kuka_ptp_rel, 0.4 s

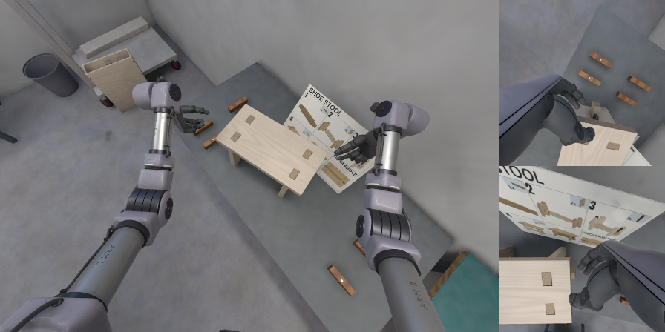R joints 41 12 62 32 -113 68, 558 -278 283, -33 80 -50, 21 -46 -86, 46, tips 15 16 124, 23 77 125, 5 77 126, -11 40 66, -27 38 59. L joints 38 7 68 28 -95 115, 650 235 285, 36 -80 -48, 17 -45 88, 47, tips 15 -16 124, 23 -77 125, 5 -78 125, -11 -40 66, -27 -38 60. Torso joints 643. Base. Camera 216 6 950, 36 4 -93, 11 -99 0

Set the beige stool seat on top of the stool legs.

L: PTP_REL {A1 -0.21, A2 0.11, A3 0.34, A4 0.12, A5 -0.13, A6 0.05}
L: GRIP(46.5)
